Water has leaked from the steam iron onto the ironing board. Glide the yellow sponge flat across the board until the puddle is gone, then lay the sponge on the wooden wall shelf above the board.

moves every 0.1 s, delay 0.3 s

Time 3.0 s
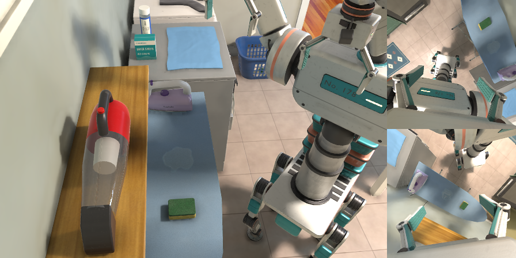C546 R526618472500600500576500436144e543594544 L587625418500600500423500564144e657593385

hold
R499505504500497500500
R497514510500492501500
R493528519500485503500
R489542529500477504496
R486554535500470505500
R485561538500465506500e473556549
R484566536500463507500e472564547
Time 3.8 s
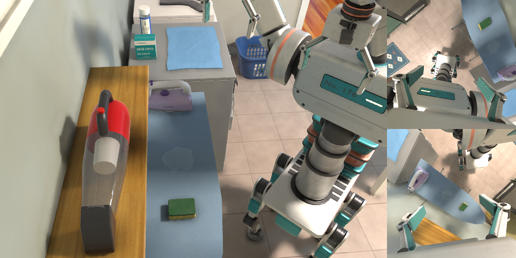C546 R524625477497600500585502447140e539599551 L587625418500600500423500564144e657593385

R484568533500461507496
R483570528501460507500
R483570524501460507500
R485564516502463507497e474578518
R488553508502470506500e476568508
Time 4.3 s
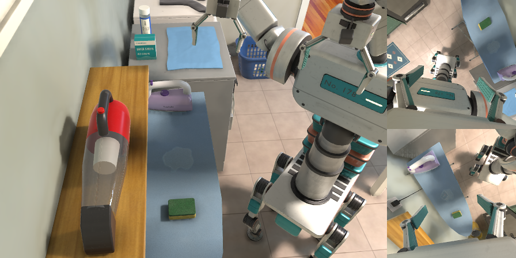C546 R517652492489599495599511496136e529625570 L587625418500600500423500564144e657593385

R491542503502476505500e483551501
R492535500502480505500e496532506
R492533500502481505500e508517513
R490543495503475506500e518504519
R487556487503468507495
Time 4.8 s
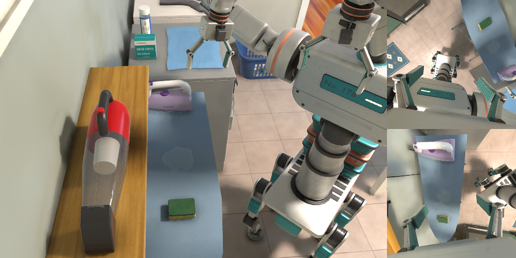C546 R512673496484598491591518538133e521651575 L587625418500600500423500564144e657593385

R486565475504464508500
R486566465504463509493
R487561455505465509500
R488556447505468509497
R490550439506472509500
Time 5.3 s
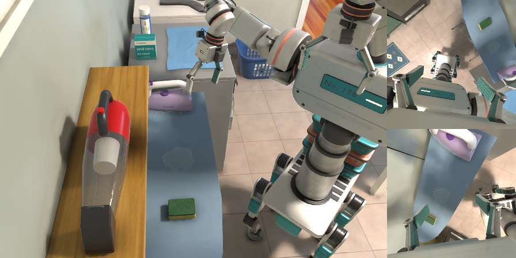C546 R507695489479597488565523573126e524654578 L587625418500600500423500564144e657593385

R491545434506475508500e448566425
R492539430506478507500
R494533427506481507497e465545414
R496529425507483507500e471523415
R496526424507485506500e477503417
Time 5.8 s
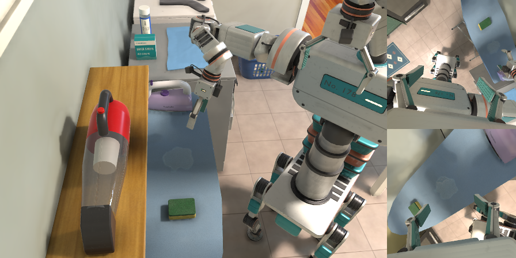C546 R502715466474595486528521594123e505675555 L587625418500600500423500564144e657593385

R496523424507487505500e482488419
R496520424507488505497e488479419
R496517423507490504500e494473418
R496515423507491504500e500472420
R497513424506492503500e507477420
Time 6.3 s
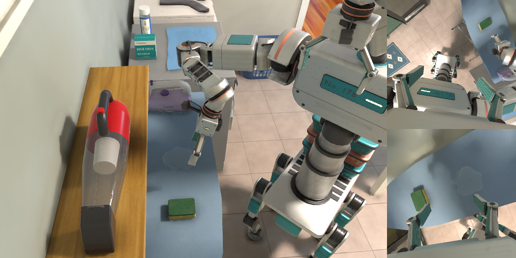C546 R501726435469595490505512599117e495678521 L587625418500600500423500564144e657593385

R497511427506493502500e512480425
R498509439505495501500e514486437
R499506453503496501500e513491453
R500504471
hold
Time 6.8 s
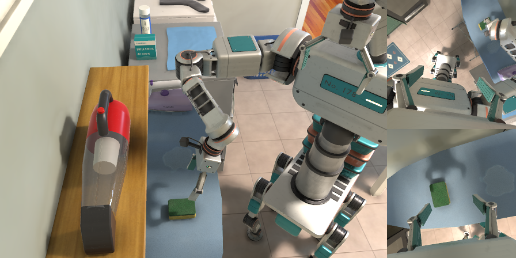C546 R499731405466594497493501600117e497668489 L587625418500600500423500564144e657593385

hold
hold
hold
hold
R497505500500500500494
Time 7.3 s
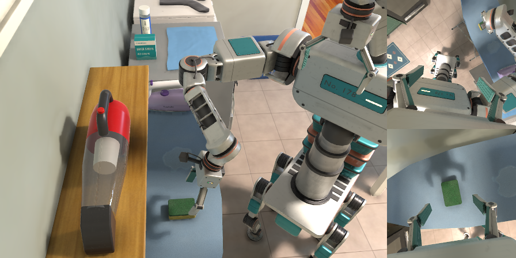C546 R499732398466594497491500600117e499667481 L587625418500600500423500564144e657593385

R494512500500500500484
R489523499
R486531499500500500476
R485536499
R487535499500500500494
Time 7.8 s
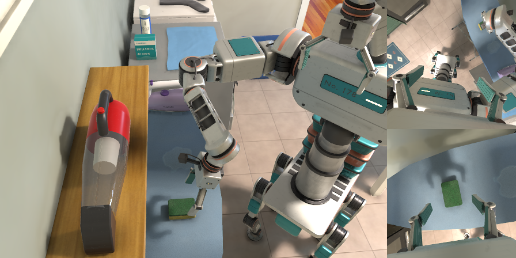C546 R498735398466594497491500600101e499669482 L587625418500600500423500564144e657593385

R490530500
R494522500
R496513500
hold
hold
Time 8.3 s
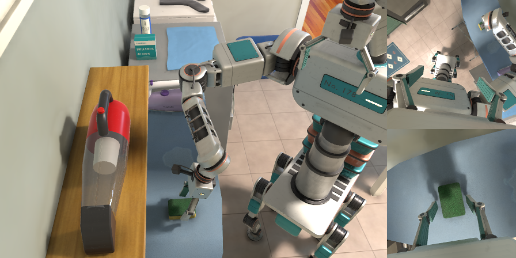C546 R493748398466594497491500600083e500676482 L587625418500600500423500564144e657593385

R500500500500500500464
hold
hold
hold
hold
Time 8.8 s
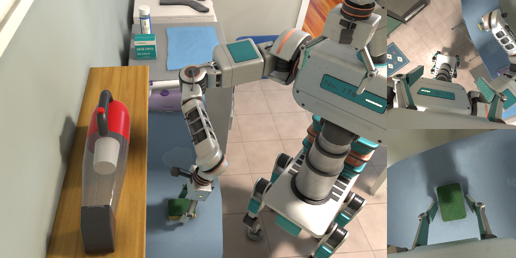C546 R492750398466594497491500600083e500677482 L587625418500600500423500564144e657593385

hold
hold
hold
hold
hold
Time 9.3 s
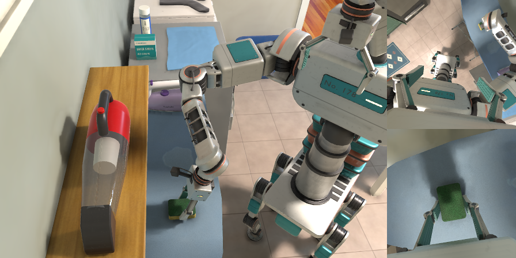C546 R492750398466594497491500600048e500677482 L587625418500600500423500564144e657593385

hold
hold
R497501510
R493501521
R488501534
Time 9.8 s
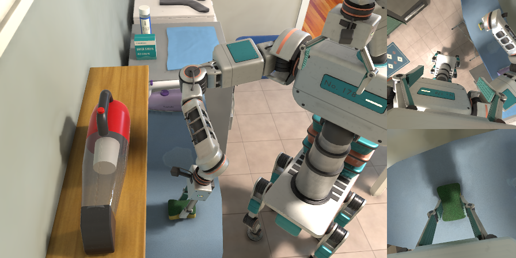C546 R492750398466594497491500600048e500677482 L587625418500600500423500564144e657593385

R485502542
R484502547
R483502549
R483502550
R483502551
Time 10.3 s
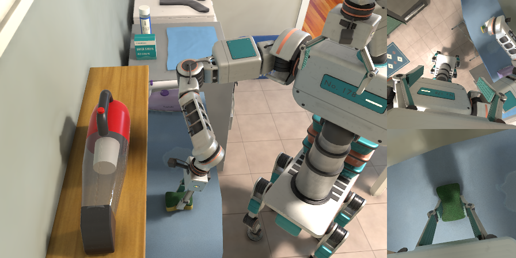C546 R488750410466594496491501600048e496677495 L587625418500600500423500564144e657593385

R485502551
R486502551
R489501552
R491501552
R493501553
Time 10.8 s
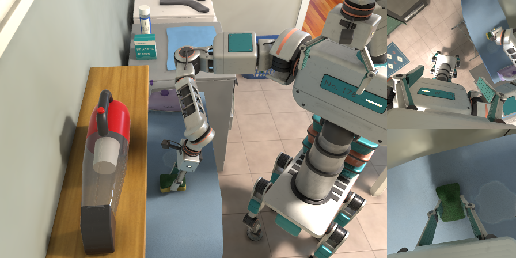C546 R482750430466594496491501600048e494676515 L587625418500600500423500564144e657593385

R494501553
R495501553
R495501553
R495502553
R497501552
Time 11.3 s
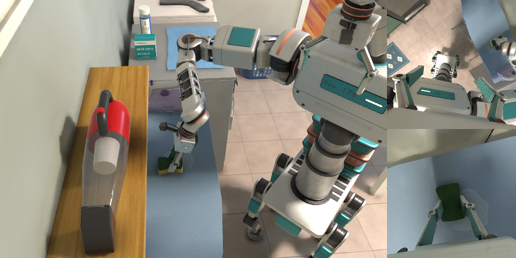C546 R479750451466594496491501600048e497675537 L587625418500600500423500564144e657593385

R504501549
R514501543
R529501531
R539501516
R541501497
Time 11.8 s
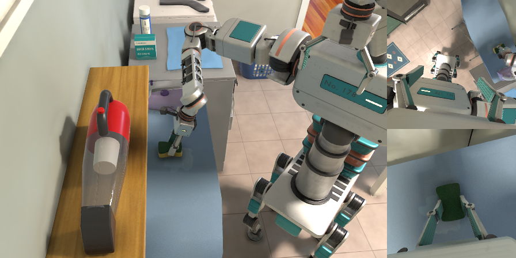C546 R479750471466594496491501600048e505672556 L587625418500600500423500564144e657593385

R536502480
R526502464
R517501454e476506449
R510501448
R506500446
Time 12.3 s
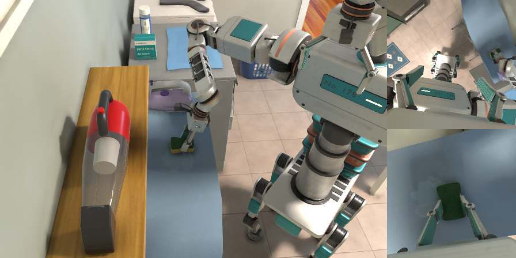C546 R493750470466594497491500600048e504673554 L587625418500600500423500564144e657593385

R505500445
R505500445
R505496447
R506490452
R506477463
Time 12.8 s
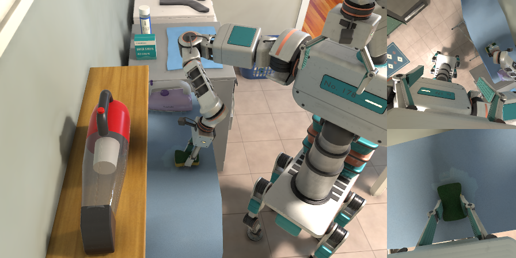C546 R496750451466594498492499600048e496675532 L587625418500600500423500564144e657593385

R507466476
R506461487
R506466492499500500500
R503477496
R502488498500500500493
